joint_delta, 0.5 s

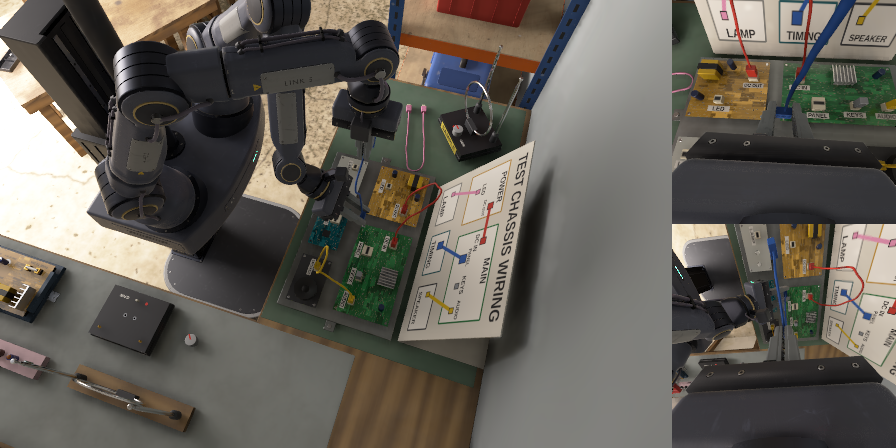R joints -40 38 -12 65 -13 90 121, 491 -23 326, 0 -7 -100, 100 -1 0, 2. L joints -36 56 2 113 65 -48 135, 495 -28 74, 73 3 -68, -2 -100 -6, 22. Torso joints 516. Base. Camera 615 -510 1029, -16 41 -90, 95 31 -3

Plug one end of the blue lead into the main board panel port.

R573490483502492477416499 L485581518374522500491478 B500500500
